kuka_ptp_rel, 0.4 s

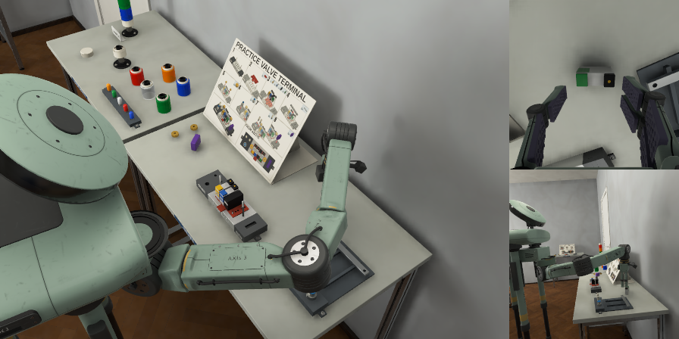R joints 41 100 -83 90 -79 97 69, 769 49 75, -1 0 -100, -32 -95 0, 71. Torso joints 584. Base. Camera 152 -645 1115, 33 62 -71, 88 -47 1

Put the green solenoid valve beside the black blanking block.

PTP_REL {A1 0.34, A2 -0.82, A3 -0.81, A4 0.69, A5 -0.74, A6 -0.89, A7 0.36}
